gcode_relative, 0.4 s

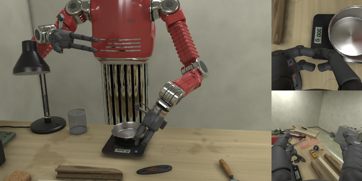R 570 -53 441, 63 78 -7, 77 -61 19, 126, tips 18 -74 147, 18 74 147, -18 74 147, -18 -74 147. L 562 146 60, 7 -55 -83, -100 2 -9, 0, tips 0 0 147, 18 -11 108, -18 -11 108, -18 11 108. Camera 1542 313 624, -93 -16 -33, -16 99 -3

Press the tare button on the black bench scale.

T2 G91 G1 X-0.3 Y-1.3 Z-20.5 A0.0 B0.2 C-0.1 S0.0
